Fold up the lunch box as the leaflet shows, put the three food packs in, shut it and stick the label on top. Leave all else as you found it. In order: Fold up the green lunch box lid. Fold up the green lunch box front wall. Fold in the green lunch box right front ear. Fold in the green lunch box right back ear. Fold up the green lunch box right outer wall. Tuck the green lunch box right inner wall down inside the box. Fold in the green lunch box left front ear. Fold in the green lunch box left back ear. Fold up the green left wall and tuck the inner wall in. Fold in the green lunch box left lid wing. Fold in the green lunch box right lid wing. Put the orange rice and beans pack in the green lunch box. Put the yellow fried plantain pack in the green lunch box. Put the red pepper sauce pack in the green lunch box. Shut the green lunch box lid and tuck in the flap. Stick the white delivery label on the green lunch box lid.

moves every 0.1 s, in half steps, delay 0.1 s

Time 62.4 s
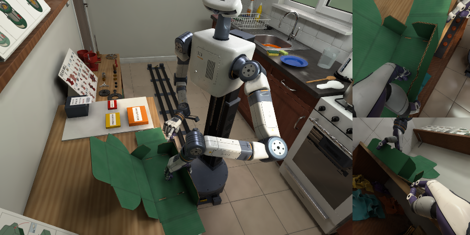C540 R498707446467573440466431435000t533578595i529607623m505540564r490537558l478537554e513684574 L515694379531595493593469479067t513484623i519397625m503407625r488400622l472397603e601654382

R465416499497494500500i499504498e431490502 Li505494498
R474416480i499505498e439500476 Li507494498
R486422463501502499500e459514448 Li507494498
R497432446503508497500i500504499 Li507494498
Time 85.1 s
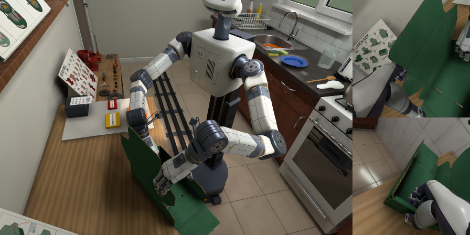C540 R479692396490599512561515422019t514528624i521561624m504563624r488561621l473561609e460643489 L506650341509600501597491523091t515506625i521400626m504400625r488399622l472401605e591637373

R496502504
R496502504504500501500
R496500504 Li500500501
R497498503504502504500
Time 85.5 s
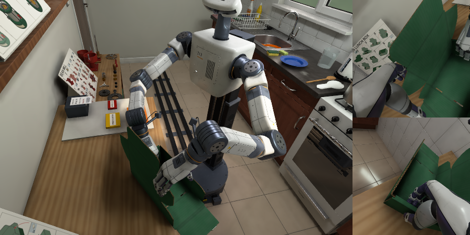C540 R479691397490599512561516422019t514528624i521561625m504563624r488561621l473561609e460643489 L505650340509600502597491523091t515506625i521400625m504400625r488399622l472401605e591637373

R499498501503502503500
hold
R499502499
hold
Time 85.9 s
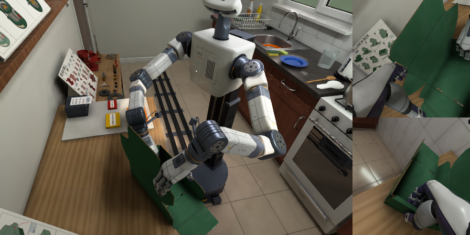C540 R478691397490599513560516422019t514528624i521561625m504563624r488561621l473561609e459642489 L505650340509600502597491523091t515506625i521399626m504400625r488399622l472401605e591637373

Li500501500
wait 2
L496496479
L494490455
L513484436
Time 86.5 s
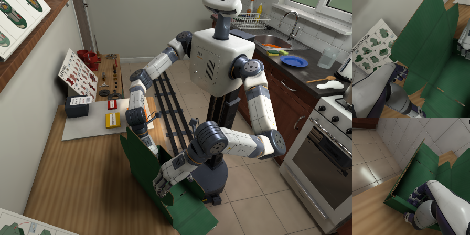C540 R478691397490599513560516422018t514528624i521561625m504563624r488561621l473561609e459642489 L505649338509600502597491523091t515506625i521400626m504400625r488399622l472401605e590637373

L538484428
R500500500500500500500 L556482423
R501498501497500497500 L555484431
R499498501494502494500 L537488455
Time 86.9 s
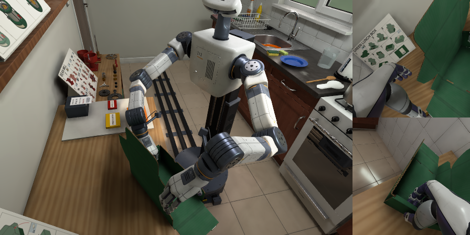C540 R478691397491599511561514422016t515530624i521560624m504562624r488561621l473561609e459643490 L514645322509600502597491523091t515506625i521400626m504400625r488399622l472401605e589631371

R497498500493502496500
R497496500493500496500
R499496501493500496500i499484494
Rt504532485i499482493m500492497l500499500
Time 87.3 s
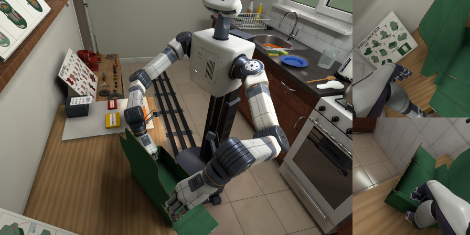C540 R478690397494600506561508421012t515534623i521560624m504561624r488561621l473561609e458644492 L516645320509600502597491523091t515506625i521400626m504400625r488399622l472401605e590630370

Ri499480493m500491497r500497499l500496500
hold
Rt504525488i500480492m501491497r500497499l500496500
Rt504526488
